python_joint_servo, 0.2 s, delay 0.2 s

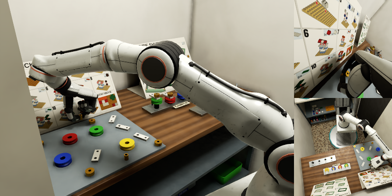R joints -37 56 47 -67 100 74, 720 342 856, 0 2 -100, 49 -87 -2, 0, tips 24 51 154, 26 81 157, 9 63 89, -14 60 80, -31 59 73. Torso joints 427. Base. Camera -155 471 1330, 81 -41 -41, -45 -89 -1
arm.servo_j([-0.654, 0.983, 0.829, -1.165, 1.743, 1.297])
arm.gripper.move(0.000)
arm.move_thumb(0.024, 0.051, 0.154)
arm.move_index(0.026, 0.081, 0.157)
arm.move_middle(0.009, 0.063, 0.089)
arm.move_ring(-0.014, 0.060, 0.080)
arm.move_little(-0.031, 0.059, 0.073)
torso.move(0.427)
base.move(0.000, 0.000, 0.000)

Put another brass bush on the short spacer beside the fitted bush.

arm.servo_j([-0.597, 0.765, 1.062, -1.157, 1.688, 1.281])
arm.move_thumb(0.025, 0.056, 0.152)
arm.move_index(0.026, 0.075, 0.154)
arm.move_middle(0.009, 0.064, 0.089)
arm.move_ring(-0.015, 0.060, 0.079)
arm.move_little(-0.030, 0.059, 0.073)
